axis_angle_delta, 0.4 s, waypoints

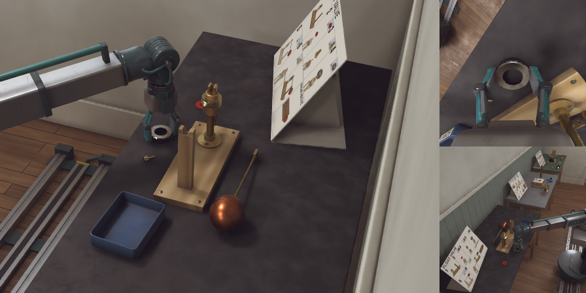R 602 539 15, 0 0 -100, 71 70 0, 57. Camera 1102 -753 1092, -20 75 -63, 95 30 5

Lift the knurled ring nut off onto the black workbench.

position: 0.0 0.0 -0.2; gripper: 7.3
